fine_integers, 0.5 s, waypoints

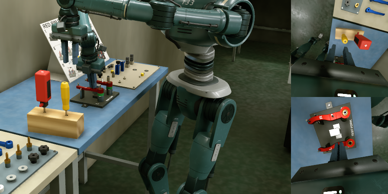R 334 -250 74, -19 -11 -98, -50 87 0, 3. L 549 -48 275, -1 0 -100, 50 -87 -1, 25. Base. Camera 1229 1180 734, -59 -71 -39, -78 62 4
33413,-24963,7391,7518,-28312,823,315,54908,-4774,27521,-30291,-8135,69,2490,0,0,0

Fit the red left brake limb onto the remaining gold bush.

33405,-24968,7350,7523,-28309,760,1815,54917,-4777,27497,-30282,-8163,40,2490,-1,9,-2
